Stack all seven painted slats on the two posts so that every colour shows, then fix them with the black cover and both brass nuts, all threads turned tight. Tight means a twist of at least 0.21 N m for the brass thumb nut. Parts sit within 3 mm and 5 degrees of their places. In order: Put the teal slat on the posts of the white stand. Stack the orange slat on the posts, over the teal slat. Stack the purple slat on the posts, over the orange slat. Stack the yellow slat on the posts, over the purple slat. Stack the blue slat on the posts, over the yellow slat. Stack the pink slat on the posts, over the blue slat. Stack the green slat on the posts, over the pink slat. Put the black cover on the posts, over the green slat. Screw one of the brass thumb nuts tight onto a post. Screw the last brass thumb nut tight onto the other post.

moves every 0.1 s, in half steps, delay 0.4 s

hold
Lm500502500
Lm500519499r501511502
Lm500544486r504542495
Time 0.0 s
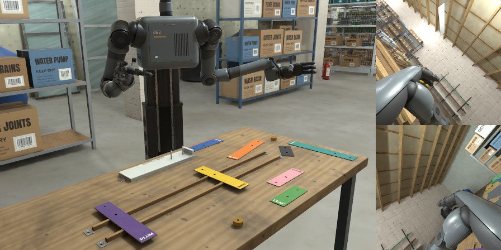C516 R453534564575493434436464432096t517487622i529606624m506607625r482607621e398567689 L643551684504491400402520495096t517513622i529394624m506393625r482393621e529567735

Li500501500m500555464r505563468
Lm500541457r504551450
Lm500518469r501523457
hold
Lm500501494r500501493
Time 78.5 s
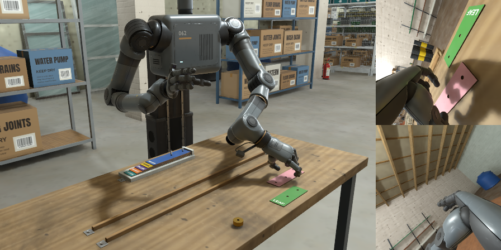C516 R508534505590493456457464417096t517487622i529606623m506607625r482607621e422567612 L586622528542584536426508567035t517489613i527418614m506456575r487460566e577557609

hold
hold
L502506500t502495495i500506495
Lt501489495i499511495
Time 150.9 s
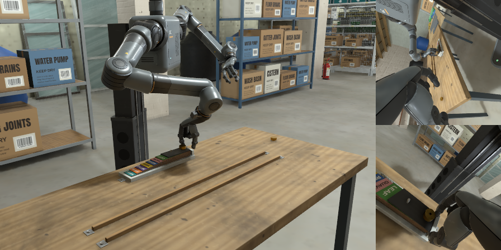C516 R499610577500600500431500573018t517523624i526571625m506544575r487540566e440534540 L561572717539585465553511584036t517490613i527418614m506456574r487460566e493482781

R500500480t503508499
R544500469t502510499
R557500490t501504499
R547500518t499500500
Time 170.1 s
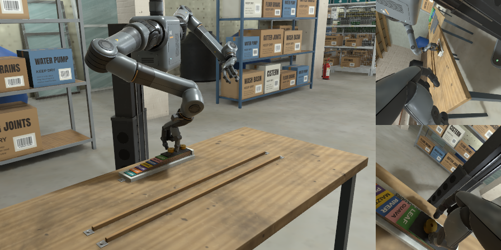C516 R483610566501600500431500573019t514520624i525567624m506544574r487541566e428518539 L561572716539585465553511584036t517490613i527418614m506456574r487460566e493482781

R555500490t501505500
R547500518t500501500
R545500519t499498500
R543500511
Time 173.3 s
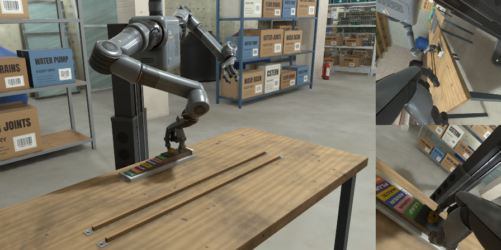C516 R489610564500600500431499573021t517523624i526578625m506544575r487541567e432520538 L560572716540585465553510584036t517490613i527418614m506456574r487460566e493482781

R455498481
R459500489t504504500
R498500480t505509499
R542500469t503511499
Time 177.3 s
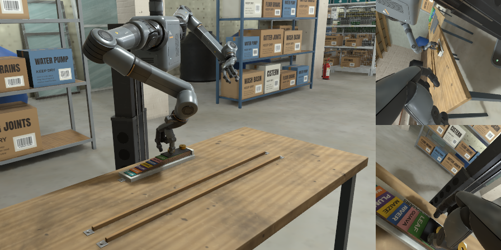C516 R480610561500600500431500573019t517521624i526569625m506544575r487541567e428511538 L561572716539585465553510584036t517490613i527418614m506456574r487460566e493482781

R504500520498502498500i499490499
R458502531i499489499
R443502510
R453498482i500501500
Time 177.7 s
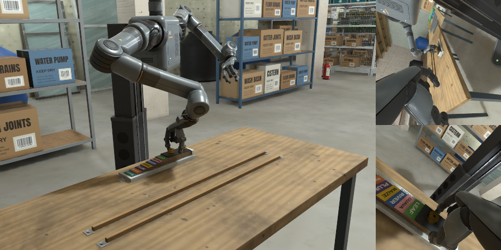C516 R489610564500600501431499573022t517523623i526579626m506544575r487541567e433519537 L560572716540585465553510584036t517490613i527418614m506456574r487460566e493482781

R455498481e484454501
R459500489
R500500480t504509500
R542500469t503511499
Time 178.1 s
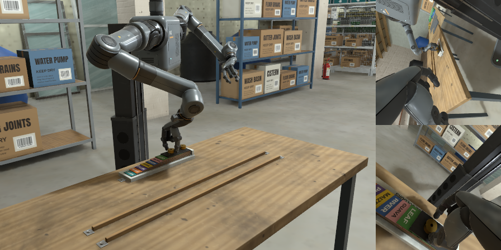C516 R483611566501600499432501573019t515520623i525567624m506544575r487541567e431515537 L561572716539585465553511584036t517490613i527418614m506456574r487460566e493482781

R553500490t502506499
R545500517t500501500
R547500520t499498500i500499500
R547500514
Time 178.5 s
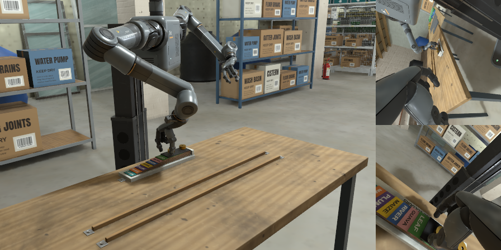C516 R480610561500600500432501573019t517521624i526570625m506544575r487541567e429509537 L561572716539585465553510584036t517490613i527418614m506456574r487460566e493482781

R506500523i499490499 L502502502
R460502531i499488499
R443502508i500496499
R451498480i500501500 L496498500
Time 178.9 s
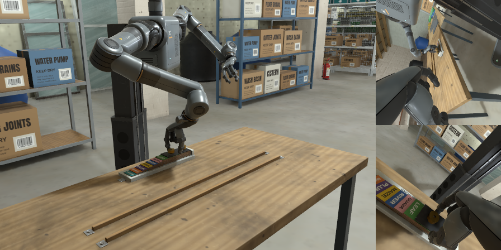C516 R489610564500600500432500573022t517523623i526579626m506544575r487541567e434517536 L560572716540585465553510584036t517490613i527418614m506456574r487460566e493482781

R455498481
R459500489
R500500480t504509500
R540500469t503511500 L498498500
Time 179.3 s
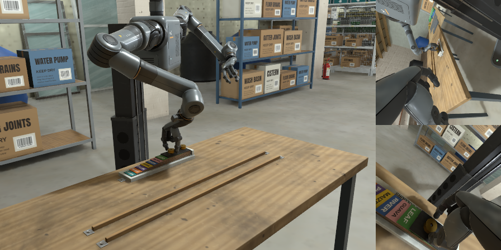C516 R483611566501600499432501573019t515520623i525568624m506544575r487541567e432514537 L560572716539585465553511584036t517490613i527418614m506456574r487460566e493482781

R553500490t501505500
R547500518t499500500
R547500520t499498500 L502502500
R547500512
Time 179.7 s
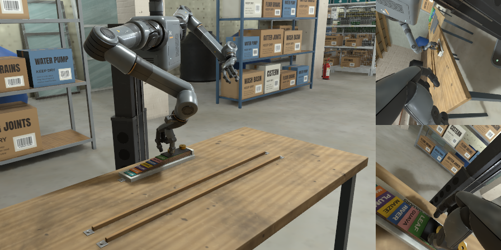C516 R480611561500600500432501573019t517522624i526570625m506544575r487541567e430509537 L560572716539585465553511584036t517490613i527418614m506456574r487460566e493482781

R517500515i499490499 L502502502
R480500523i499487499
R459500507i500495499
R461500485i500501500
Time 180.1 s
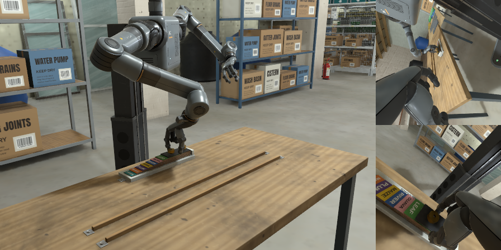C516 R489611564500600500432500573022t517523624i526579626m506544575r487541567e434517536 L560572716540585465553510584036t517490613i527418614m506456574r487460566e493482781

R477500484
hold
hold
hold
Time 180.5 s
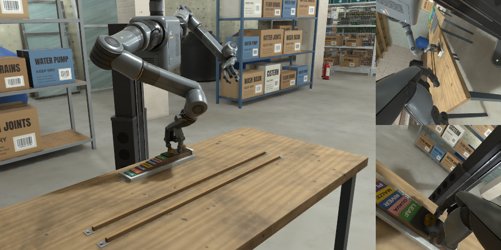C516 R486611566500600500432500573016t517523624i525567624m506544575r487541567e433516536 L561572716539585465553511584036t517490613i527418614m506456574r487460566e493482781

R500500498t500503500i500498500
R500500498t500509500i499492500
R502498498t500503500i500497500
Rt501511497i499489497m500500498r500500498
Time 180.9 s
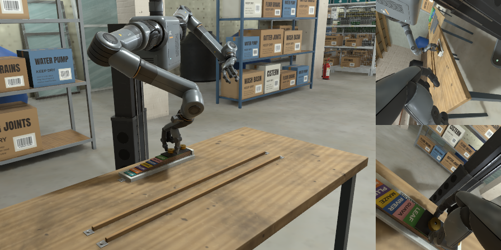C516 R484611564500600500432500573018t517523624i526570625m506544575r487541567e432513537 L561572716539585465553511584036t517490613i527418614m506456574r487460566e493482781

R502500498t502522492i498478491m500500497r500500497
Rt504530488i498470486m500500497
Rt504527489m500500497r500500497
Rt505529489i497468486m500500497r500500497
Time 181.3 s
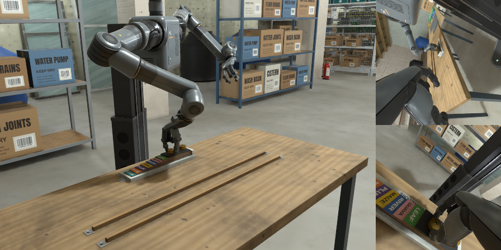C516 R484610564500600500432500573012t517527624i525568625m506544575r487541567e432513536 L560572716540585465553510584036t517490613i527418614m506456574r487460566e493482781

Rm500500497
Rm500500497r500500497
R502500500500502500500t507529488m500500497
R502500500500514500500
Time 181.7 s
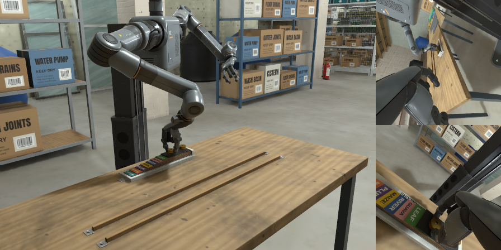C516 R484611564500600500432500573008t515531622i525566624m506544571r487541563e432513537 L560572716539585465553510584036t517490613i527418614m506456574r487460566e493482781

R502500500500528500500i497469485m500500497r500501498
R502500500500534500500
R502500500500536498500
R502500500500536498500t509529488m500501498r500501498
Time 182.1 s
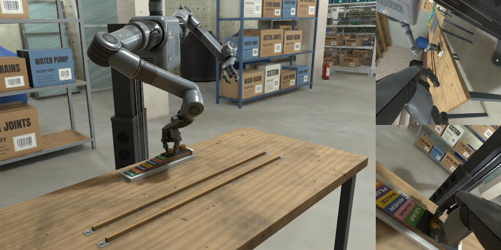C516 R484611564500600500433500575008t514531623i525566625m506544567r487541559e432513537 L560572716540585465553510584036t517490613i527418614m506456574r487460566e493482781

R504500500500536500500
R504500500500536500500
R504500500500538500500e475490510
R504500500498538500500t511529488
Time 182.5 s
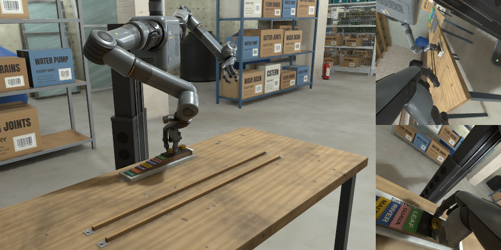C516 R484611563500600500454500589007t512531622i525565625m506544565r487542558e428512538 L560572716540585465553510584036t517490613i527418614m506456574r487460566e493482781

R504500500498536498500
R504500500500536498500
R502500500500536500500
R498500500500528500500
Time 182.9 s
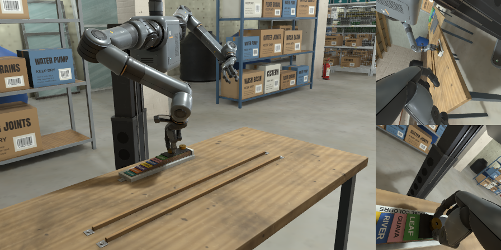C516 R484611563499600500479500598008t512531622i525565625m506545563r486542556e423510540 L560572716540585465553510584036t517490613i527418614m506456574r487460566e493482781

R496500500500518500500t512529488
R496500500500512500500
R496500500500512500500
R496500500500512500500
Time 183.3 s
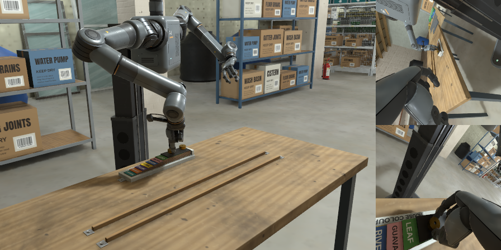C516 R485611563500600500505500600007t513531622i525564624m506545563r486542556e417510543 L561572716539585465553511584036t517490613i527418614m506456574r487460566e493482781

R496500500500514500500
R496500502500522502500
R494500502500530502500e468504524
R494500502500522500500t514529487
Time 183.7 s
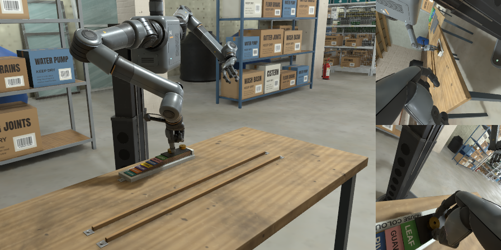C516 R485611563500600500515500599007t513531622i525564624m506545563r486542556e414510545 L561572716539585465553511584036t517490613i527418614m506456574r487460566e493482781

R494500502
hold
hold
R494500502500512502500e481514519
